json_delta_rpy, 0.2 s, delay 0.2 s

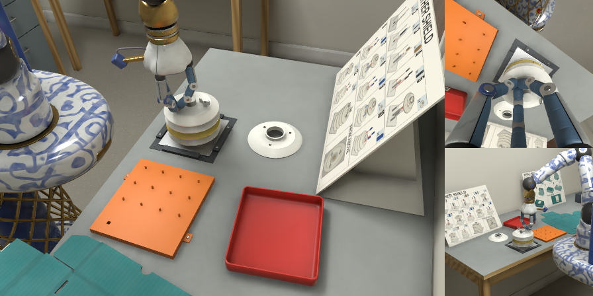R 381 117 106, 1 0 -100, 0 100 0, 1, tips 0 -9 147, 7 1 145, -9 4 146. Base. Camera 729 -473 614, -28 67 -69, 94 34 -6

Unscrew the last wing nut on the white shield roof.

{"arm": {"position": {"x": 0.7, "y": -0.5, "z": 0.1}, "rotation": {"roll": 0.2, "pitch": -0.1, "yaw": 26.2}, "grip": 0.00}}
